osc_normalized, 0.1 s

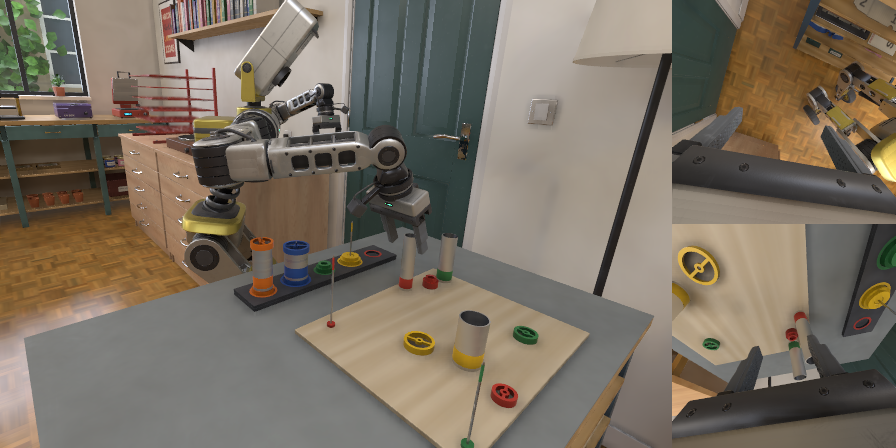R 376 -523 155, 34 25 -91, -57 82 1, 63. L 299 295 226, 11 -13 -98, -74 -68 0, 110. Base. Camera 145 -1204 427, 12 94 -32, 99 -11 4

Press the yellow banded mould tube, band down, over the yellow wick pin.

[0.040, -0.112, -0.009, 0.010, -0.016, -0.111, -0.15, 0.000, 0.000, 0.000, 0.000, 0.000, 0.000, -1.00, 0.000, 0.000, 0.000]
